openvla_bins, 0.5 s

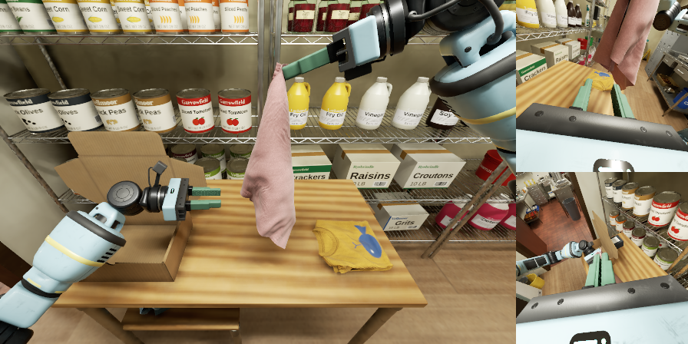R 57 -171 336, -86 16 48, 33 -56 76, 2. L -111 68 528, 98 2 22, 17 58 -80, 35. Base. Head 0 36. Camera 1440, 0 -81 -59

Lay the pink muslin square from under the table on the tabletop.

128 128 128 128 128 128 1 155 124 127 129 157 141 67 128 128 128 128 128
